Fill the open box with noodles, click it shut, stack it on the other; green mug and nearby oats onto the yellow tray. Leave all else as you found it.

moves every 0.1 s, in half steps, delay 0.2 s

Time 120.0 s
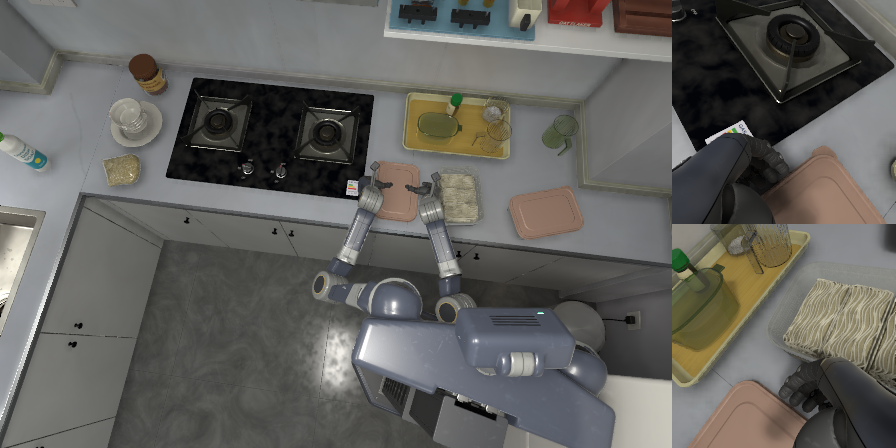C573 R562842387449563558585547524062t515508624i521585625m504585626r487586621l473588609e579804273 L530842391565566537575452455062t515492625i521415625m504415626r487414622l473412609e486819291

R488508498 L514508496
R486506498 L516502496
Rl498499500 L512502496
R492504498l497499500
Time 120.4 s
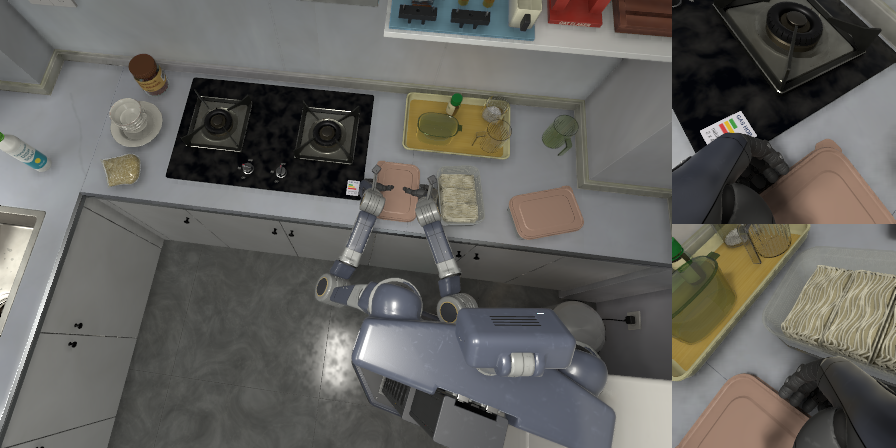C573 R560845387450564558586546524063t515508624i521585625m504587625r487586621l475589609e579803273 L532845391564567538576452455064t515492625i521415625m504412626r487414622l473412609e488820291

Rm499497500 Lm500504500
Rl497500500 Lr500501500
Rm499496500r501499500l497499501 Lm500505499l499500500
Lr501501500
R494494498m499495500 L508490498m500506499
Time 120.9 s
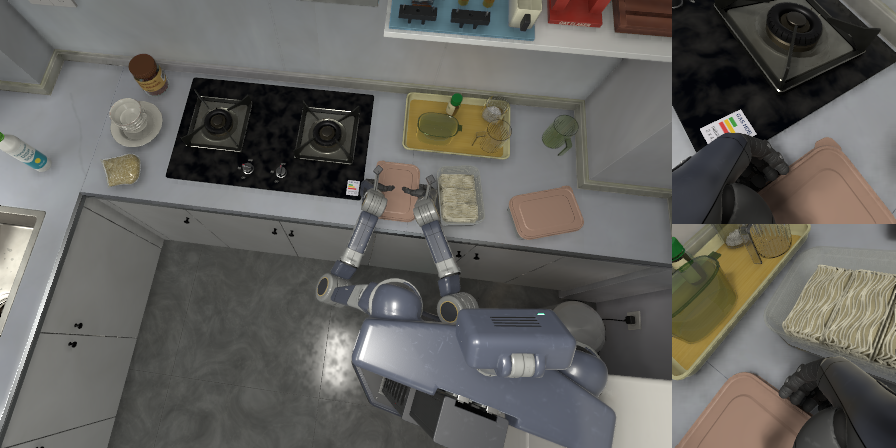C573 R560845387450564558586545524063t515509624i521585625m504588625r487587621l474588609e579803274 L532845391564567538576453455064t515492625i521415625m504412625r487414622l473412609e488820291

R494476498l496500500 L508472498t500499500m500506500r500501500
R494454498r500498500 L508452498m500507500
R494438496m500493499l501501500 L508440496r500502500e482478524
R496430494 L510430494m500508500e480474530
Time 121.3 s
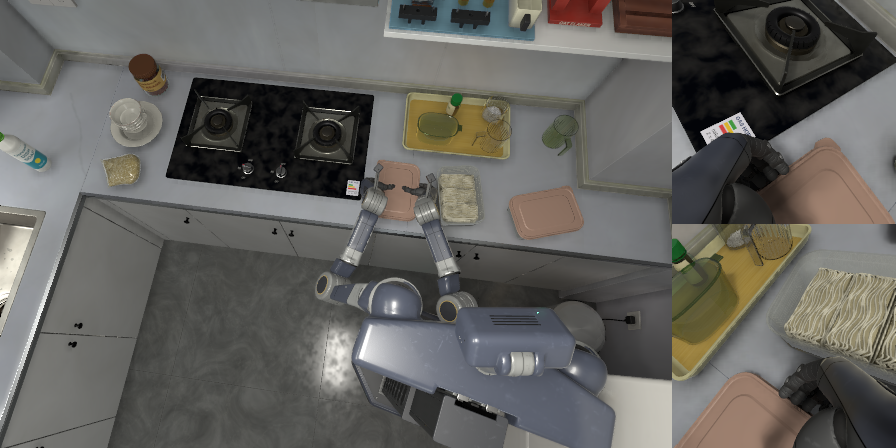C573 R560840387450564558586546523063t515509624i521585625m503588626r488587621l470587610e578802274 L532840391564567538576453456063t515492625i521415625m504412625r488414621l472412609e487819293

R498422496m501492499 L512424494e483470536
R506428496500498502500r500498501l500501499 L522430494m500509499e489472538
R520444494500496502500m500492499l500502499 L536446491500500498500e499480536
R540466489500494502500m500491499 L554466485500498498500e510490534
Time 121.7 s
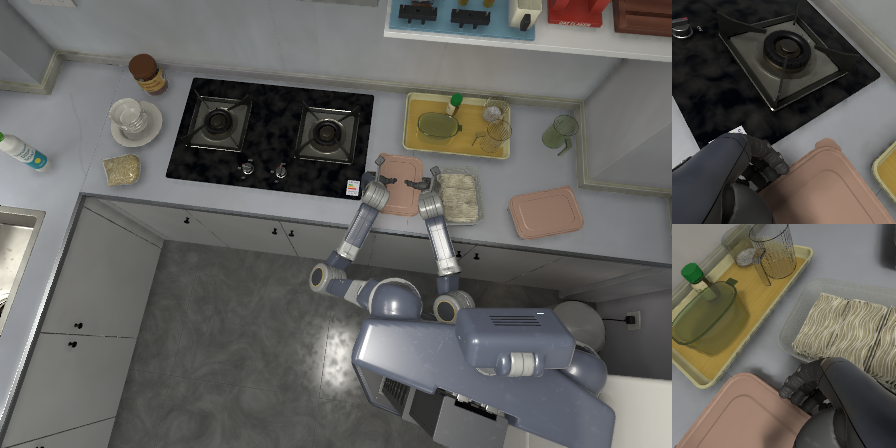C573 R561825387450564558586546523063t515509624i521585625m504588625r488586622l472588610e575798274 L533825390564567538576453456063t515492625i521415625m504412625r488414621l472412609e483813300

R558482487500494502500l500502499 L574482481500496498500m501509499e522498534
R572492485502494502500m500491499r500498500 L588494479500496498500m501509499e531502536
R578498485502492504500l499502499 L594500477500496498500m500510499e537502537
R578502485500492504500m500490499 L594502475500496496500e543502539
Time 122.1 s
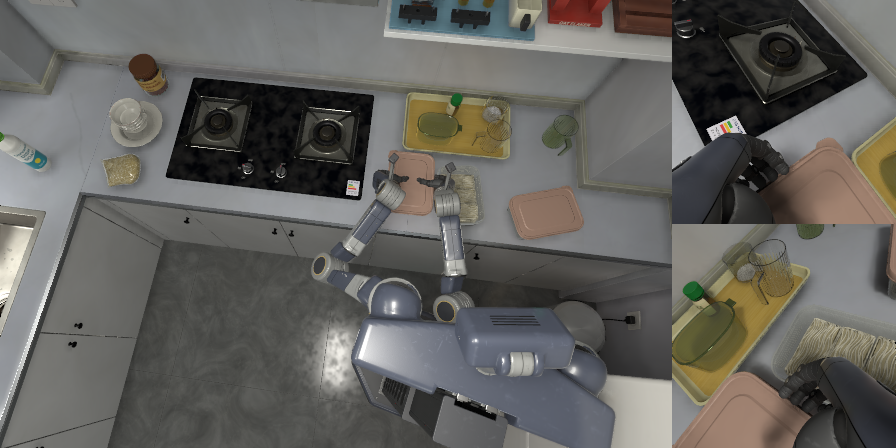C573 R574821385448564556585545526063t515509624i521585625m504587625r487586622l473586610e576801273 L546821388562567540578453458063t515492625i521415625m505413625r488414621l472412609e487811308

R578500485500492502500r500498499 L594502475500496496500e547500541
R578500483500492502500 L596502477500496498500r499501500e553496543
R578502483500492502500m500490499 L596500477500496498500m500511499e559494543
R578502485502492502500m500489499 L594500475500496498500e561494541
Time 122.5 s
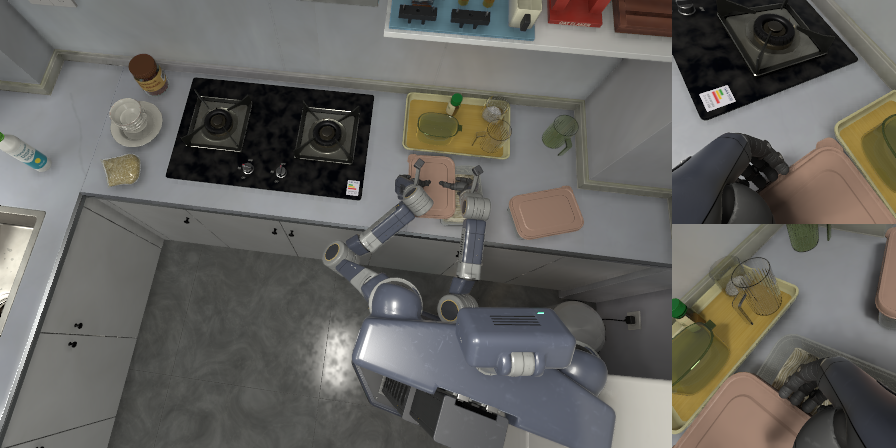C573 R595822381445564553583546531062t515509624i521585625m504587625r487585621l473585610e581805274 L567821383560567543580453462063t515492625i521415625m504413625r487415621l472412609e497811317

R576502485500492502500r501499500 L594502475502496498500e565492537
R564500487500492502500 L584502479502496496500m500511499e558492531
R546500489 L564500483500496496500r500500501
R524500492500494504500m501489499 L542498487m501512499
